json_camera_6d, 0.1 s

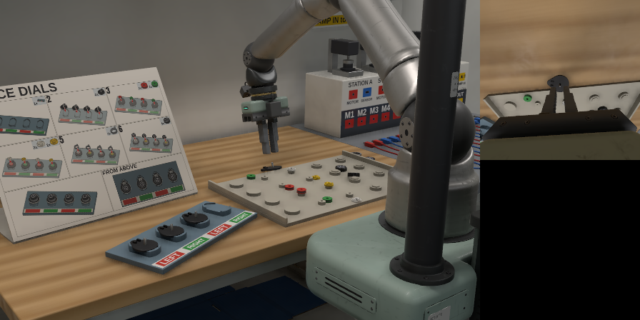R 74 -29 1628, 13 98 12, 83 -17 54, 14. Base. Camera 507, 0 -96 -29
{"arm": {"position": [0.074, -0.029, 1.628], "rotation": [-0.550, -0.033, 0.835, 0.826, -0.174, 0.537], "gripper": 0.014}, "base": [0.000, 0.000, 0.000]}

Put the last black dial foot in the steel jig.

{"arm": {"position": [0.076, -0.018, 1.629], "rotation": [-0.500, -0.031, 0.866, 0.855, -0.175, 0.488], "gripper": 0.014}, "base": [0.000, 0.000, 0.000]}
